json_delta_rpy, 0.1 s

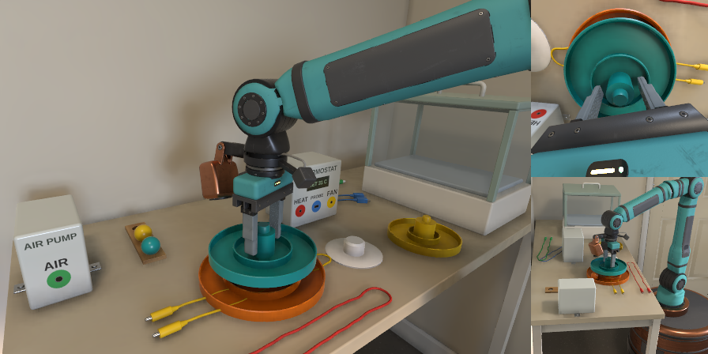R 522 239 77, 0 0 -100, -38 93 0, 62. Camera 107 513 349, 79 -53 -31, -55 -84 3

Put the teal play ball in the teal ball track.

{"arm": {"position": {"x": 0.0, "y": 0.3, "z": 8.8}}}
